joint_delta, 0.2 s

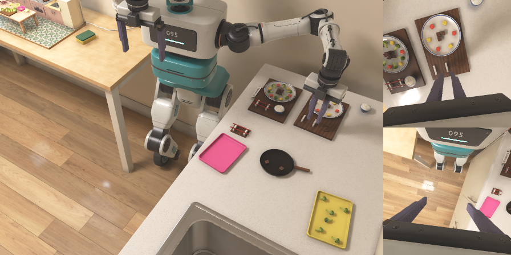R joints 151 3 -114 69 -28 99 -122, 373 4 278, 0 0 -100, 0 100 0, 128. L joints 64 119 -56 102 104 -98 -27, 219 600 60, -1 0 -100, 26 97 0, 23. Torso joints 288. Base. Camera 1239 559 991, -63 -27 -73, -40 92 0

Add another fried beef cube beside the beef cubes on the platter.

L482406558466466466520500 B500500500
